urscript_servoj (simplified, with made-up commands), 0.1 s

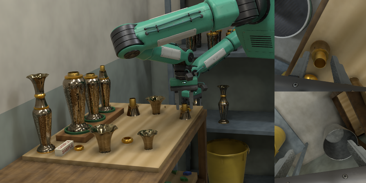R joints 64 27 -105 82 -112 62 -116, 561 -127 746, 0 0 -100, 0 100 0, 110. L joints 72 51 -109 131 59 -74 38, 363 198 889, -1 0 -100, 75 67 0, 45. Torso joints 738. Base. Camera -692 1599 1394, 67 -71 -24, -74 -67 -6
right: servoj([1.1214, 0.4627, -1.8245, 1.4321, -1.9530, 1.0842, -2.0271])
right: rq_move(0)
left: servoj([1.2632, 0.8886, -1.9048, 2.2886, 1.0320, -1.2914, 0.6692])
left: rq_move(151)
set_torso([0.738])
set_base([0.000, 0.000, 0.0000])

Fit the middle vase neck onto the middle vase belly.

left: servoj([1.2637, 0.8887, -1.9041, 2.2880, 1.0343, -1.2911, 0.6679])
left: rq_move(244)
set_base([0.000, 0.000, -0.0003])
